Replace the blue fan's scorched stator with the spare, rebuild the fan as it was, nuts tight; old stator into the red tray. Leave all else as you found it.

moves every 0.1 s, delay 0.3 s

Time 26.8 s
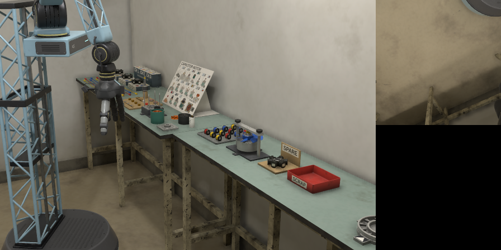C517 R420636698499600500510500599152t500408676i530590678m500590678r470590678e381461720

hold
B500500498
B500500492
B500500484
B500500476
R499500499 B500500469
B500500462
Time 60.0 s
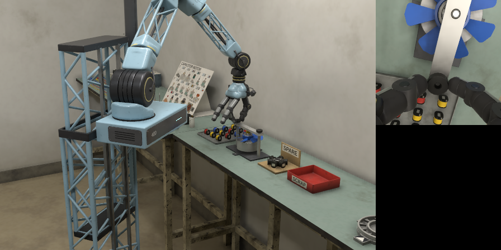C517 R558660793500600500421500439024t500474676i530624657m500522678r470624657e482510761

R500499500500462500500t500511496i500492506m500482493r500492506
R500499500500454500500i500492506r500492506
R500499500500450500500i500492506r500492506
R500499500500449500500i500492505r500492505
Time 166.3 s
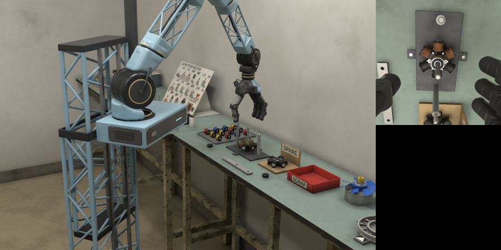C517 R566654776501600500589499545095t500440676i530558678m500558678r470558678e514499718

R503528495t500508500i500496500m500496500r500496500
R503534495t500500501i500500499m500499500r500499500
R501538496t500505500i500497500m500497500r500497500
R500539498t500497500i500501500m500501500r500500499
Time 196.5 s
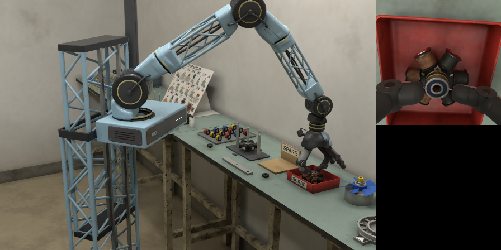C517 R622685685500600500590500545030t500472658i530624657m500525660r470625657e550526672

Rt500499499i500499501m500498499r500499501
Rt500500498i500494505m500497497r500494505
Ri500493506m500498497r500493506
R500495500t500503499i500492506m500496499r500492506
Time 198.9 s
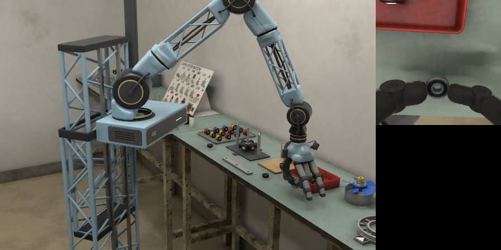C517 R598688657500600500544500410022t500475658i530611667m500520660r470612667e544517675

hold
hold
Rt500502499r500499501
Rt500501500m500499500r500499500
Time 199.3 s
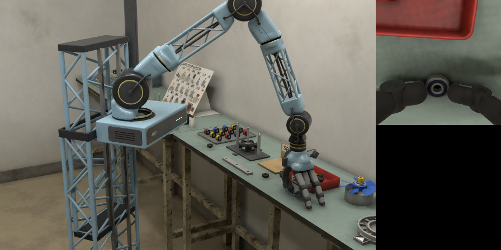C517 R598695657500600500545500410022t500475658i530612667m500520660r470612667e548522674

R500500500t500499500m500501500r500499500
Rr500500499
Rt500498500m500502500r500501500
Rt500498500m500502500r500499501
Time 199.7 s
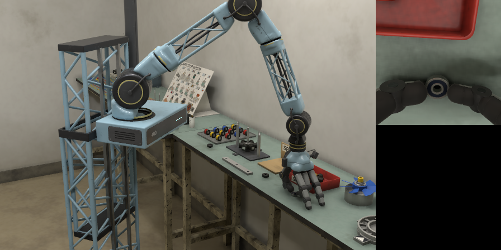C517 R598695657500600500545500410022t500475658i530612667m500521660r470611667e548522674

Rt500496500m500504500r500500501
Rt500497500
Rt500498500
Rr500500499
R500498500r500501499
R500490500r500500499
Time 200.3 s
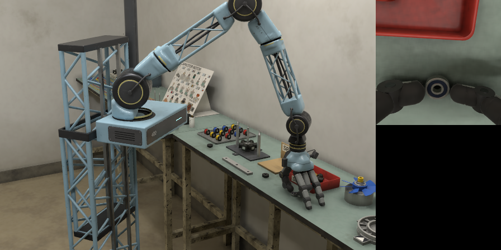C517 R598695657500600500545500410029t500472658i530612667m500524660r470612667e548522674

R500478500i500503498m500501500r500503498
R500464500i500508494r500507495
R500455501500499500500t500501500i500510492r500509494
R504457505500492501500i500509493r500508493
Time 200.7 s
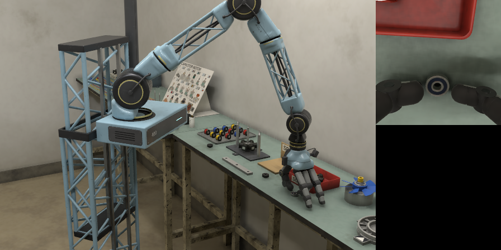C517 R598692657500600500545500410031t500471658i530612667m500525660r470612666e547521674

R508466510500484501500i500506495r500505495
R515481517499473501500i500504497r500502498
R520492522499463500500r500505496
R524498528500455500500r500505496
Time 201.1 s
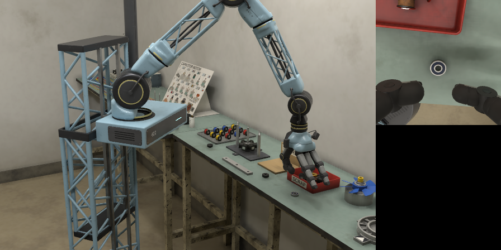C517 R599675659501600500551500414031t500472658i530622659m500526660r470621660e538510676

R527500531500450500500r500505496
R528500533500448500500
R527500533500449500500r500501499
R524500529500455500500
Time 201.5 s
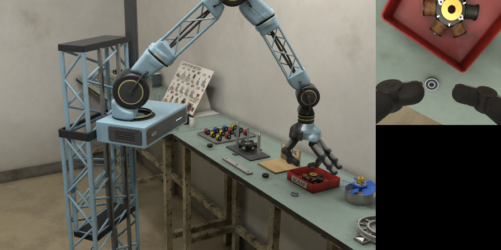C517 R608671669500600500590500456031t500472658i530625657m500526660r470624658e537509676

R520500523500463500500
R514501516501474500500
R509502509501484499500
R503502503
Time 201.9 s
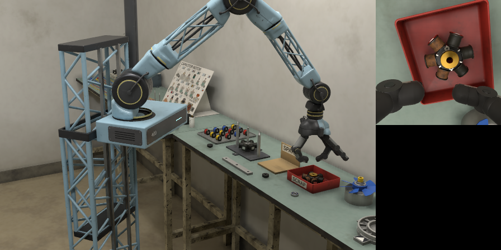C517 R619671681500600500597500525031t500472658i530625657m500526660r470625657e542515673

R500501502500498500500
hold
hold
hold
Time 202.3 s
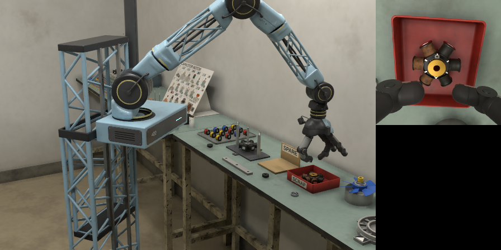C517 R622672685500600500589500545031t500472658i530625657m500526660r470625657e544518671

hold
R500511499
R499522499
R499529500
R499528501
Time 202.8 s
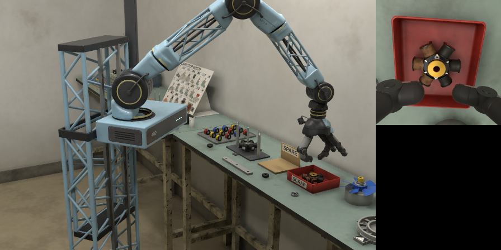C517 R622672685500600500589500545031t500472658i530625657m500526660r470625657e544518671

R500522500
R500516500
R500508500
hold
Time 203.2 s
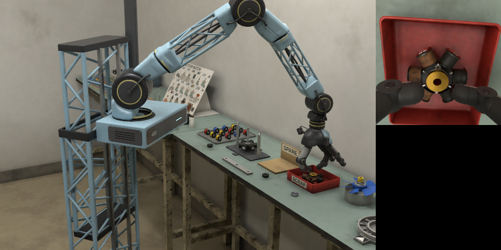C517 R622684685500600500589500545031t500472658i530625657m500526660r470625657e549524671

hold
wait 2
Rt500502500m500498500
Rt500505500m500494500
hold
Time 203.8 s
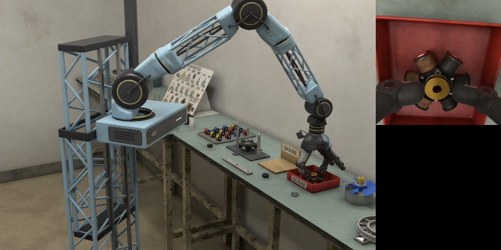C517 R622687685500600500589500545031t500472658i530625657m500526660r470625657e551527672

Rt500504500m500494500
Rt500503500m500494500
Rt500500499i500499501m500497498r500498501
R500499499t500501498i500495504m500495497r500495505
R500491499i500493506r500493506
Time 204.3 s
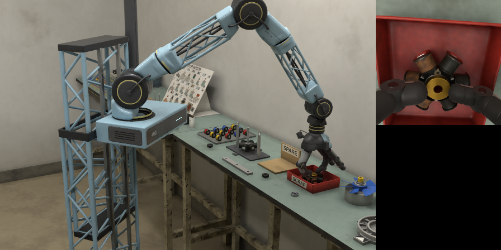C517 R622687685500600500589500545023t500475658i530625657m500522661r470625657e551527672

R500478500t500504498i500493506m500495498r500492506
R499463500i500492506r500492506
R499452500i500493505r500492506
R499447502r500492505
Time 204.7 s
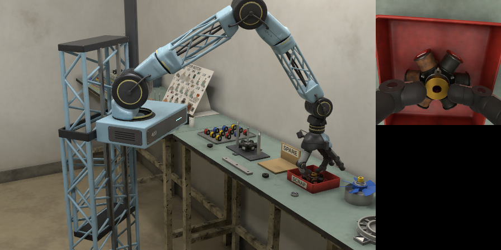C517 R622686685500600500589500545023t500474658i530621661m500520660r470621660e550526671

R497449505i500495503r500493504
R491461514i500495503r500495503
R484474525
R478487536i500496503r500498501
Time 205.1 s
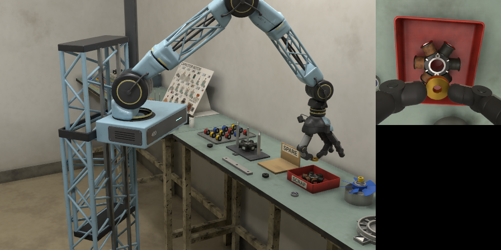C517 R622667685501600500589499545023t500475658i530612667m500521661r470611668e542515671

R473496543
R470500548
R469500551
R468499552i500501499m500494497
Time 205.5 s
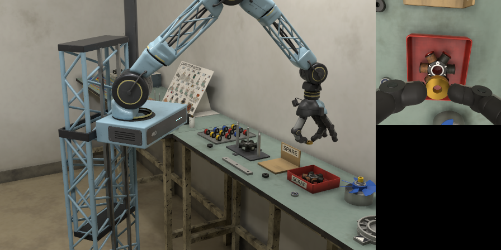C517 R616655695501600500589499545023t500475658i530608670m500521661r470606670e534506676

R467500552
R467500552
R467500552i500499500
R468500551
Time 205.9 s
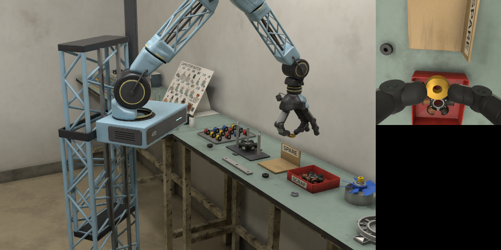C517 R603655716500600500589500545023t500475658i530606671m500521661r470605671e528502687

R468499551
R467499551
R467499552
R469500551
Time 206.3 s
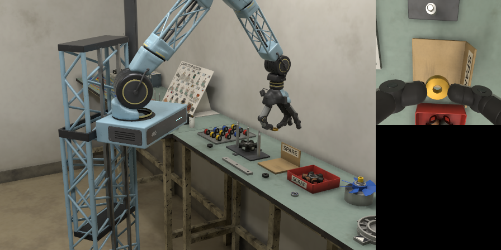C517 R590655738500600500589500545023t500475658i530605671m500521661r470605671e523499699

R470501548
R475504539501500500500
R481507529
R490512516
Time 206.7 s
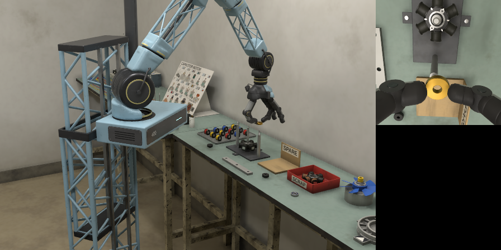C517 R576655760500600500589500545023t500475658i530605671m500521661r470605671e518499711

R496515507
R499511501
hold
hold
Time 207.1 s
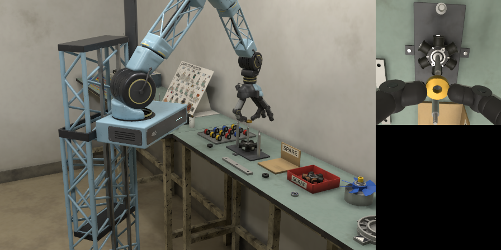C517 R568658774501600500589500545023t500475658i530605671m500521661r470605671e516501719

hold
hold
R500500500
R500503500
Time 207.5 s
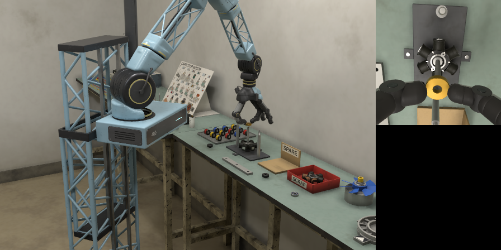C517 R568661774500600500589499545023t500475658i530605671m500521661r470605671e517502721

R500507500
R500511501
R500512500
R500516500
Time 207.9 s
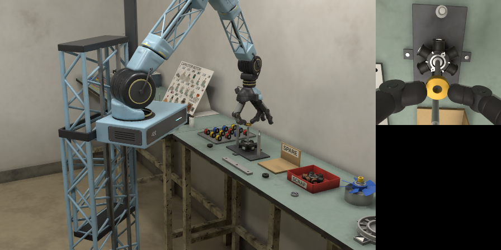C517 R568662774500600500589499545023t500475658i530605671m500521661r470605671e517502721

R499523500
R499529500
R499533500
R500529500
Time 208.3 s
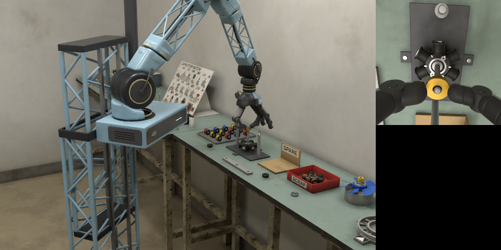C517 R568668774500600500589500545023t500475658i530605671m500521661r470605671e520505723

R500521500
R500512499
R499505499
hold
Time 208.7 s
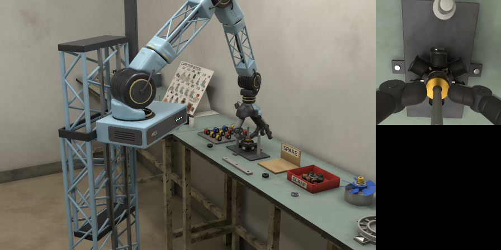C517 R568681774500600500589500545023t500475658i530605671m500521661r470605671e525513728

hold
R500500500
Rt500502499m500497499
Rt500501500m500499500
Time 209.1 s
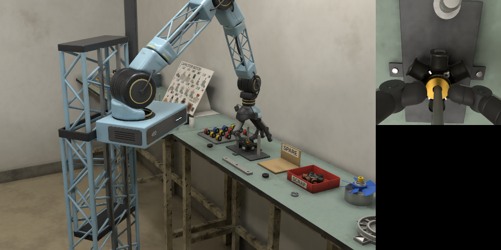C517 R568683774501600500589499545024t500474658i530605671m500521661r470605671e527515729

Rt500499500m500501500
hold
Rt500498500m500502500
Rt500497500i500505497m500504500r500506497
Ri500512492m500504500r500512493
Ri500515490m500503499r500513491
Ri500512491r500512491
Ri500508493r500508493
R500494500i500505496r500506495
R500483500
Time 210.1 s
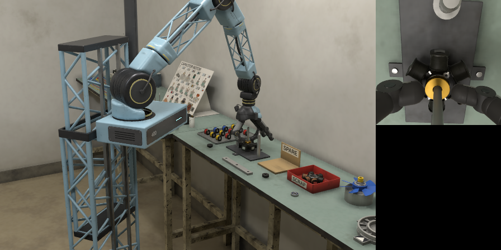C517 R568683774501600500589499545030t500472658i530615664m500525661r470615665e527515730

R500468499i500502499r500505496
R500453499r500504496
R500448499r500502498
R500451498500501501500i500501499
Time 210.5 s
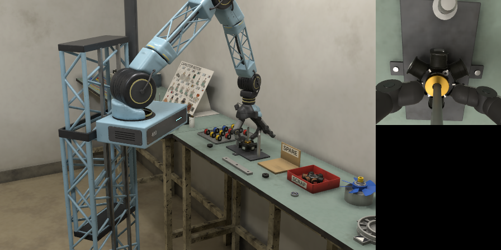C517 R568680774501600500589499545031t500472658i530625657m500526660r470622660e525513728

R503464490500504501500
R507479477499509500500
R510491462499515500500
R513497449500520501500
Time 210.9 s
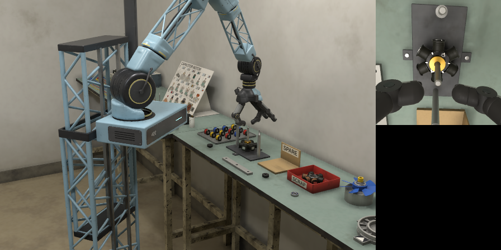C517 R568660774501600501590499544031t500471658i530623658m500526660r470625657e517501720

R516499441500522501500
R517500437500523500500
R517500438500524500500
R517500437500524500500
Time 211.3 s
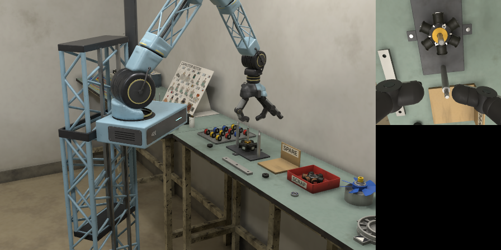C517 R571654759501600500597499525031t500471658i530623658m500526660r470625657e513496712

R517500436500524500500
R517500437499524500500
R517500437499524500500
R517500437499524500500
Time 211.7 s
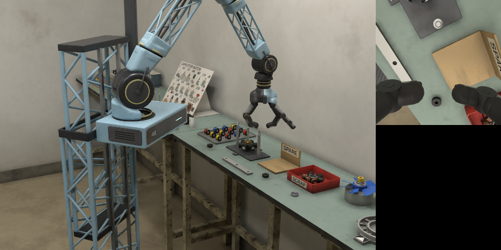C517 R578654733500600501600500491031t500471658i530623658m500526660r470625657e514493702

R517500437500524500500
R517500437500524500500
R517500437499524500500
R517500437499524500500
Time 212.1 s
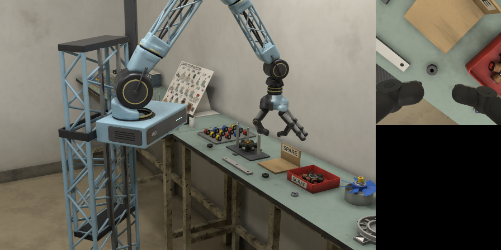C517 R585654706500600500590500456031t500471658i530623658m500526660r470625657e516493693

R516501440500523500500
R516502442500522499500
R512510452499518500500
R509522467499512500500
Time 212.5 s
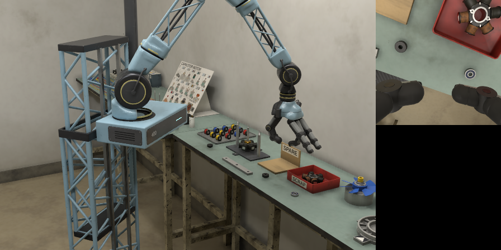C517 R592654679500600500568500427031t500471658i530623658m500526660r470625657e520495684

R505534482499507500500
R502543493
R500542499
R500533501
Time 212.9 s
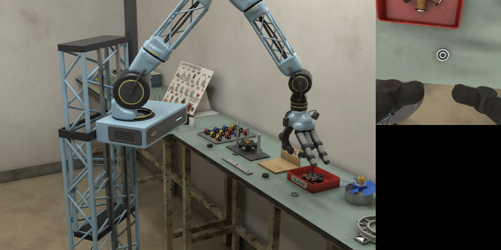C517 R597659659500600500547500412031t500471658i530623658m500526660r470625657e527500677

R499520501
R499508501500500499500
hold
hold
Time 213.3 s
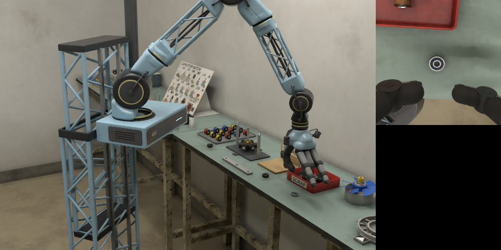C517 R598676657499600500545500410031t500471658i530623658m500526660r470625657e537510675

hold
R499508500
R499517500
R500525499
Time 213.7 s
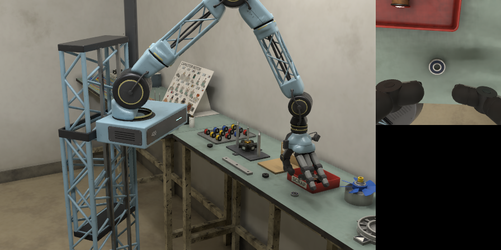C517 R598678657500600500545500410031t500471658i530623658m500526660r470625657e538511675

R500528499
R499526500
R500521500
R500516500
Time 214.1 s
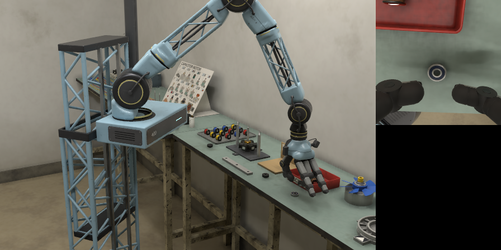C517 R598685657500600500545500410031t500471658i530623658m500526660r470625657e542515674

R500512500
R500507500
hold
hold
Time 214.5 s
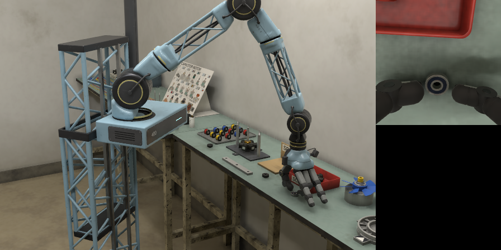C517 R598694657500600500545500410031t500471658i530623658m500526660r470625657e547521673

Rt500502499m500498500
Rt500506499m500495500
hold
Rt500504500m500495500
Rt500503500m500495500
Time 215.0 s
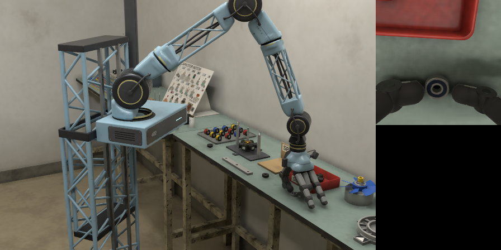C517 R598695657500600500545500410030t500472658i530623658m500525660r470625657e548522673

Rt500498499i500501499m500498499
Rt500500499i500498502m500496498r500494505
Ri500495504m500497498r500493506
R500498500t500503499i500494505m500496499r500493506
R500488500i500495504r500492506
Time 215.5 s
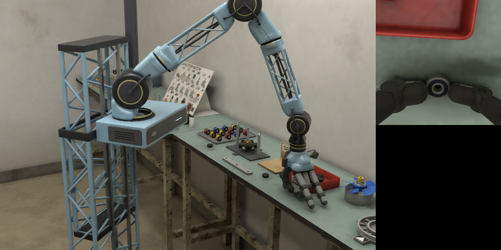C517 R598695657500600500545500410022t500476658i530623658m500521661r470625657e548522673

R500476500i500498502r500492506
R500460500r500493505
R500448500r500494504
R500440500i500499500
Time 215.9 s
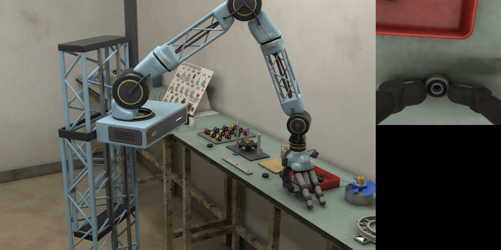C517 R598693657500600500545500410022t500475658i530615665m500520660r470617663e547521673

R499439501r500496502
R497448508500496501500i500498501r500497502
R495461519500492501500i500495503r500497502
R491477534500487501500i500493504r500498501
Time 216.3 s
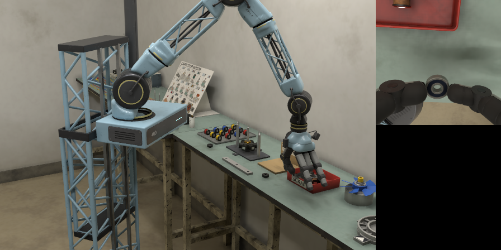C517 R598673657501600500545499411022t500475658i530614666m500520660r470609669e535508676

R488490546500483500500
R485498555500479500500
R485499560500477501500
R483500563500476501500
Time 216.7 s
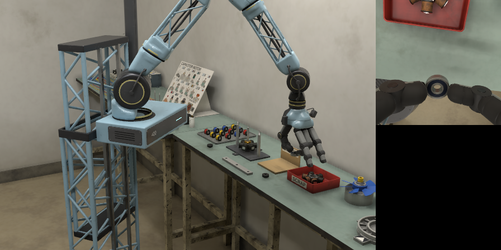C517 R596656665501600500554500416022t500475658i530609669m500520660r470606671e523497680

R483500563500476500500
R483500563500476500500
R483500563501476500500
R483500563501476501500
